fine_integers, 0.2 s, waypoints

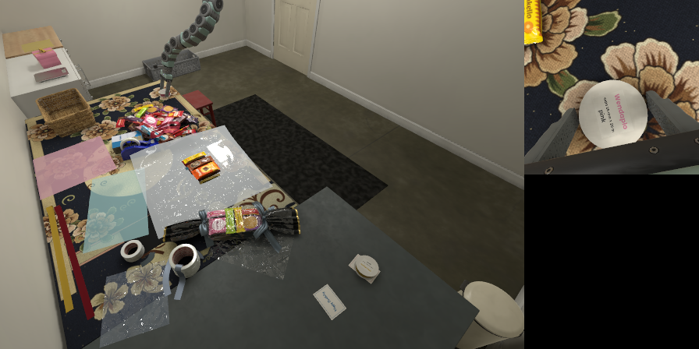R 543 -141 24, 40 5 -91, 12 -99 0, 94. Base. Camera 766 1754 976, -34 -60 -73, -87 49 0
54289,-14120,2414,-30436,-1881,-6418,9390,0,0,0

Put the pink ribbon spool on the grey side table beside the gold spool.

54240,-14071,2439,-30430,-1885,-6415,7257,-31,-3,-1
